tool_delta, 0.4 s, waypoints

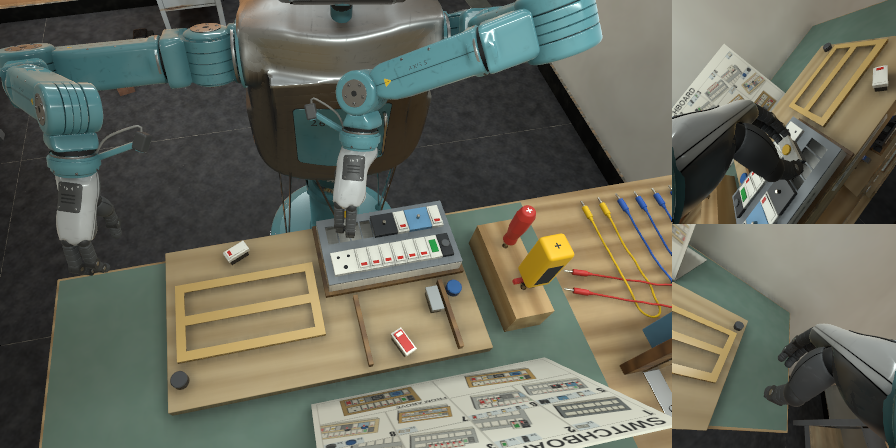R -355 660 354, 0 100 0, -16 0 -99, 44, tips 15 17 124, 21 76 126, 5 76 125. L 19 724 456, -1 100 0, 8 0 100, 40, tips 15 -19 124, 21 -73 125, 4 -74 125. Camera 854, 0 86 52, 100 0 0

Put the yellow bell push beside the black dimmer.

R500500500500500500501t500500500i500499500m500500500 L484504520500499468485t501477495i499515497m500508498
